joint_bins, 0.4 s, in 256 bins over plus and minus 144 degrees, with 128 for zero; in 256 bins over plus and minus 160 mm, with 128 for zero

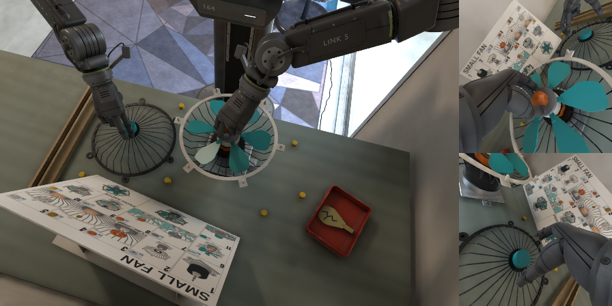R joints 113 64 -122 122 74 -41 30, 481 -192 101, 0 0 -100, 81 58 0, 81, tips 13 -11 103, 20 88 105, 6 90 105, -8 34 55, -18 33 50. L joints 127 41 -125 126 75 -45 60, 463 84 160, -2 1 -100, -85 52 2, 23, tips 12 -22 104, 20 -58 105, 5 -57 104, -8 -34 49, -18 -34 44. Torso joints 645. Base. Camera 793 144 732, -42 -7 -90, -25 97 4

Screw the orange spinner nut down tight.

128 128 128 128 128 128 128 255 128 128 128 128 128 128 128 128 128 128 128 128 128 128 128 111 131 146 114 162 116 59 25 128 128 128 128 128 128 128 128 128 127 127 127 128 128 128 129 128 128 128
